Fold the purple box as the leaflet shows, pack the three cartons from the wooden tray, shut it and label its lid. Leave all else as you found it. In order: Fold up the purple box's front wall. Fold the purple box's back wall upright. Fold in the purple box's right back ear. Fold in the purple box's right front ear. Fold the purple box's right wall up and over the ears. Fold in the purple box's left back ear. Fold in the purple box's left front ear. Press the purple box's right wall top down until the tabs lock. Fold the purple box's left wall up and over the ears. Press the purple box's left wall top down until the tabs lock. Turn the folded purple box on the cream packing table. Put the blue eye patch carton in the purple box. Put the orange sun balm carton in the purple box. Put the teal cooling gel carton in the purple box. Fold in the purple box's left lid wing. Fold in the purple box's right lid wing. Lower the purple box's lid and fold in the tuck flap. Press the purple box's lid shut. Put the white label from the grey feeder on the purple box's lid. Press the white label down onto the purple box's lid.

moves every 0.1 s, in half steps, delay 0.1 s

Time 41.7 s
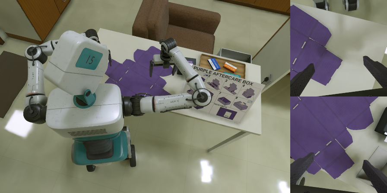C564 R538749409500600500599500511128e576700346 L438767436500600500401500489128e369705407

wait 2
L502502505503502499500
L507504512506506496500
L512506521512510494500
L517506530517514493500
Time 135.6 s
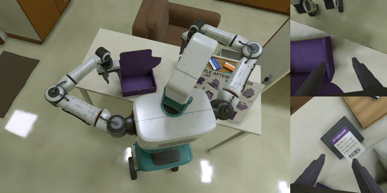C564 R583752445499600500541500409071e639675393 L461763405519598502405519473070e407701339

R583504511500562500500 L455474511491458464500
R583506511500562500500e543524476 L461474512489456463500
R586506510498562499500e540526477 L463476513489456463500
R585506512499562497500e533520478 L472480516484460464500
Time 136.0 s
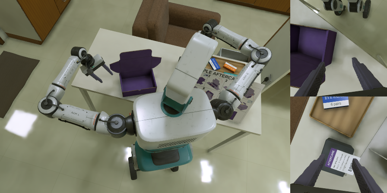C564 R602753448499600500494500400071e648679387 L451756408545589506428540444070e404703330

R582508515501562498500e529524481 L483486516479462461500
R576518521500562500500e521526488 L492492516474464461500
R574526527500562500500 L497494516474466463500
R570532534501560498500 L498494517474466461500
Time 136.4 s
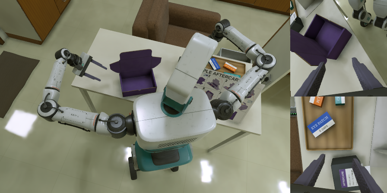C564 R620756452499600500448499415071e653684384 L447753411568573509461546420070e404705330

R567538537501560498500 L498494519473466460500
R569546531501562498500 L500496533471470459500
R570554525500560500500 L506498547469474458500
R561554516500548500500e503530504 L512500563466478459500
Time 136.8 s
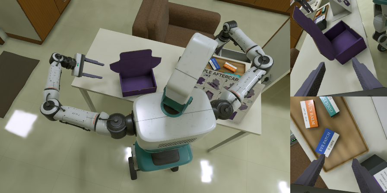C564 R635765459500600500414500448071e652689387 L447752417585551514496533406070e406710337

R546544507501534498500e506528501 L515500574466482459500
R523524502501518498500 L524500574468484460500
L532500567472486466500
R500500500 L540502546483490481500
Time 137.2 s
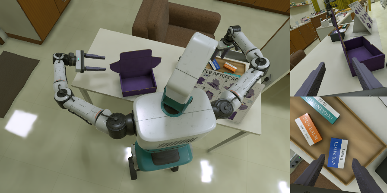C564 R643773460500600500405500469071e653693387 L451752433595527516515506401070e418719357

L541502524495494493500
L524498510
hold
L500502500500500500500
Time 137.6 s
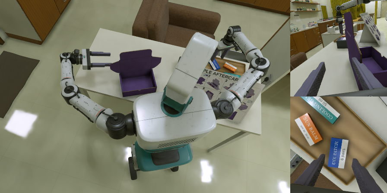C564 R643773460500600500405500468071e653693387 L458752438596521518518500402070e419720357

hold
R500502500
R502518501
R502538501
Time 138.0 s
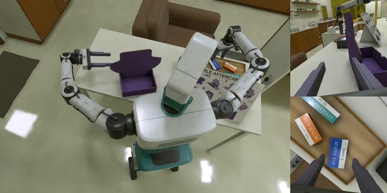C564 R643774460500600500405500468071e653693387 L458752438596521518518500402070e419720357

R502556501
R502564501
R502554501
R500538500
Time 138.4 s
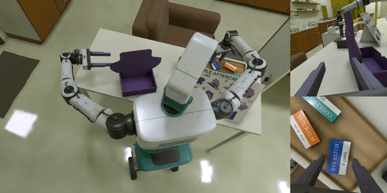C564 R644786460500600500405500468071e652698389 L458752438596521518518500402070e419720357

R500518500
hold
hold
R500500500500500500497
hold
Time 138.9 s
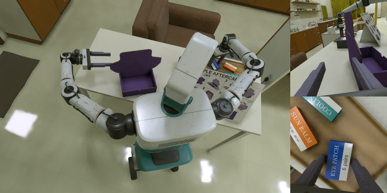C564 R644790461500600500405500468071e652699389 L458752438596521518518500402070e419720357

hold
hold
hold
R500500500500500500497
hold
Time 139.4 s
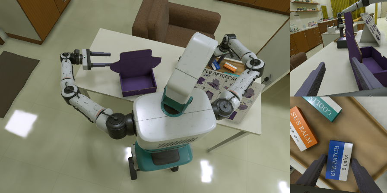C564 R644790461500600500405500468065e652699389 L458752438596521518518500402070e419720357

R500500500500500500497
hold
R500500500500500500497
hold
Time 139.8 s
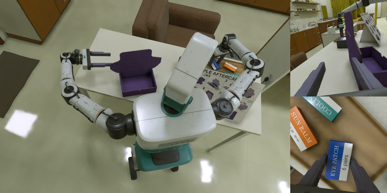C564 R644790461500600500405500468059e652699389 L458752438596521518518500402070e419720357

R500500500500500500497
hold
R500500500500500500497
hold
R500500500500500500497
R500496500
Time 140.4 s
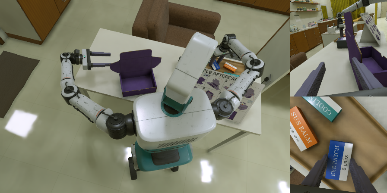C564 R644790461500600500405500468055e652699389 L458752438596521518518500402070e419720357

R500474500
R497448501500498500500
R485420499500490500500
R470402497500478500500e503456488
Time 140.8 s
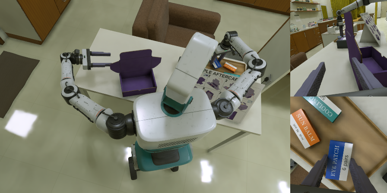C564 R642779460500600500406500465055e653695388 L458752438596521518518500402070e419720357

R452406493500462500500
R438422486500450500500
R432440476500444500500
R433456468498442499500
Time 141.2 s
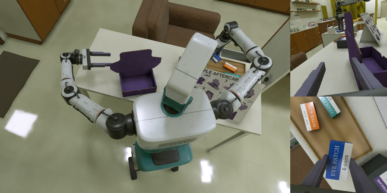C564 R630761457500600501425501434055e653688385 L458752438596521518518500402070e419720357

R433466463497440501500
R432470467499440502500
R426478473499440502500
R423486480500440500500
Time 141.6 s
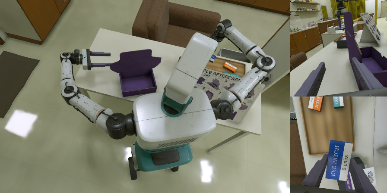C564 R614754450500600501463501407055e653685385 L458752438596521518518500402070e419720357

R418492485498440499500e472482522
R417494489497440501500
R417494489499440502500
R418494489499440502500
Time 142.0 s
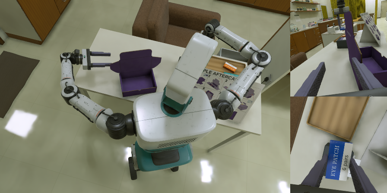C564 R596753447500600500509500400055e646682391 L458752438596521518518500402070e419720357

R417494489500440500500
R417496489500440500500
R418496487499440502500
R421496484499440502500e456490523
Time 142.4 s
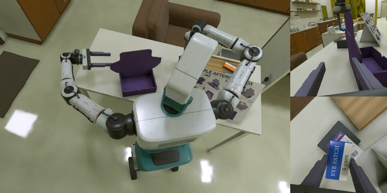C564 R578752444500600500553500415055e636681397 L458752438596521518518500402070e419720357

R427498471500438500500
R434500457502440501500
R440506444499440502500
R445506440499440502500
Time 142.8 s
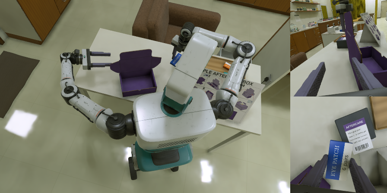C564 R563752435500600500586500449055e629680400 L458752438596521518518500402070e419720357

R445506438500440500500
R444508437500440500500e471494510
R442508441499442502500e465494512
R438508445499448502500
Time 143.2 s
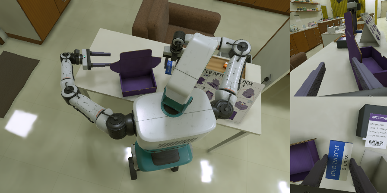C564 R550754421500600500600500493055e623679403 L458752438596521518518500402070e419720357

R420514459498462499500
R403520475498478499500
R392524485499488502500
R387526490501492503500e390512511
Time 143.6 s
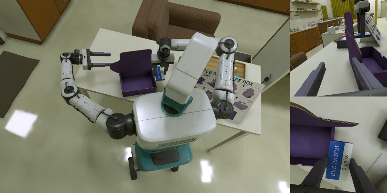C564 R529758414500600500599500514055e604681408 L458752438596521518518500402070e419720357

R386526492500494500500e386514502
R384528491500496500500e387522494
R384530491501498503500e389528486
R390532493501498503500e395530478
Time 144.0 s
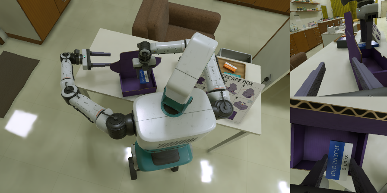C564 R504764412501600499598499518055e578686406 L458752438596521518518500402070e419720357

R413526496
R439520497 L500500500
R469510500
R490502502
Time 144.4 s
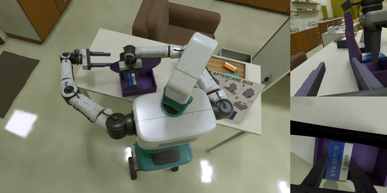C564 R490769410501600499598500519055e563691402 L458752438596521518518500402070e419720357

hold
hold
R500518500
R500538500
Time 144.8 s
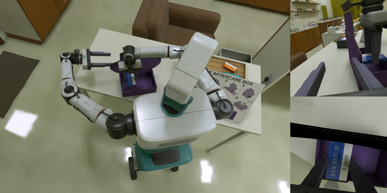C564 R489770411500600499598500519055e563692402 L458752438596521518518500402070e419720357

R501558498
R500570500
R500568500
R502556501
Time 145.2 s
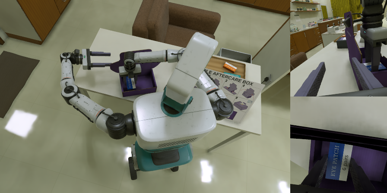C564 R489784410500600499598500519055e562699402 L458752438596521518518500402070e419720357

R502538501
R500522500
hold
R500502500
